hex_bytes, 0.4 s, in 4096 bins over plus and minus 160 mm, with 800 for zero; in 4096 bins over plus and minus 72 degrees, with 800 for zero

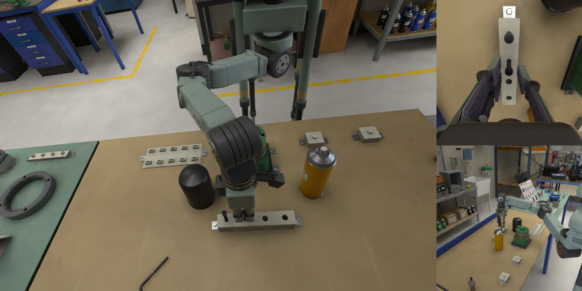R -15 507 231, 0 100 0, 1 0 100, 25. Base. Camera 600, -11 75 65, 99 15 0

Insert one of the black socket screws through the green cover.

8027FF80D801801807FF5800800800
